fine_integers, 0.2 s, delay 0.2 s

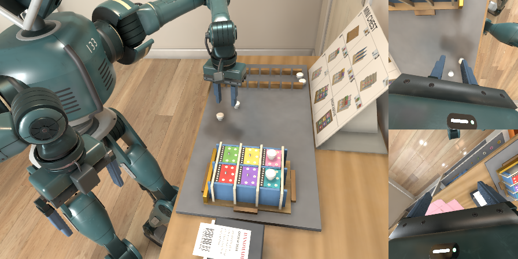R 373 -195 257, 0 0 -100, 0 100 0, 110. L 337 295 140, 1 -1 -100, -98 -19 -1, 37. Base. Camera 749 -303 706, -50 54 -68, 79 60 -11
37333,-19534,25714,-8,-31402,-22,11000,33735,29515,14043,24175,-20025,222,3738,0,0,0

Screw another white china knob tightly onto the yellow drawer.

37319,-19515,25737,-7,-31411,-3,11000,28597,32948,13265,28509,-13106,193,3738,-6,5,0
